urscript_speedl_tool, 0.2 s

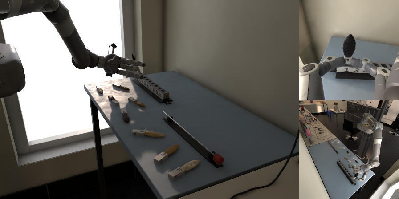R -77 421 1381, 91 28 30, 35 -15 -92, 12, tips 0 -22 158, 30 125 157, 0 14 160, -30 123 159. Camera 500, -1 40 92, 100 2 0

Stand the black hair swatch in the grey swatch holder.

speedl(in_tool([0.001, 0.005, 0.018, 0.13, -0.47, 0.20]), a=5)
rq_move(255)
set_thumb([0.000, 0.000, 0.000])
set_index([0.000, 0.000, 0.000])
set_middle([0.000, 0.000, 0.000])
set_ring([0.000, 0.000, 0.000])
